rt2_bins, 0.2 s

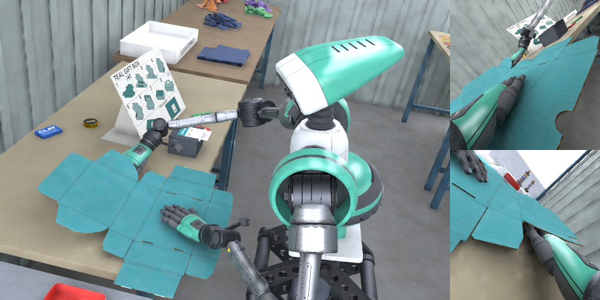R 628 -151 769, 21 25 -94, 27 92 30, 29, tips 56 104 74, 27 143 97, 5 154 102, -18 145 98, -40 123 85. L 370 28 749, 30 -29 -91, -76 50 -41, 31, tips 56 -104 74, 27 -144 96, 4 -156 99, -18 -148 94, -40 -123 81. Base. Camera 159 1072 1683, 11 -86 -50, -97 -20 12

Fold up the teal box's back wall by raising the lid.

0 128 128 128 128 128 128 177 128 128 128 128 128 128 128 128 128 128 128 128 128 128 128 128 128 125 128 128 128 210 127 128 128 128 128 127 129 129 129 129 129 130 128 128 128 128 128 128
